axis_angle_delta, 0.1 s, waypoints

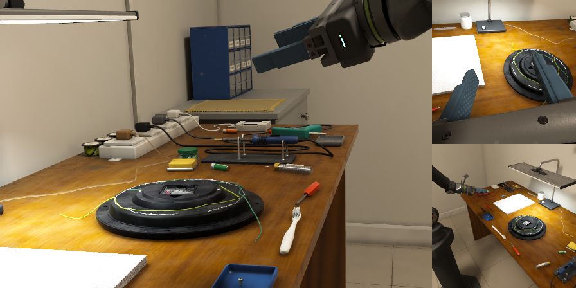R 275 323 295, 84 48 -27, 55 -77 33, 70. Camera -368 753 326, 87 -46 -19, -48 -88 -5

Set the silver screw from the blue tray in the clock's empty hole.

position: 0.0 0.1 -1.0; rotation: 0.33 0.64 -0.69 17.4; gripper: 3.0
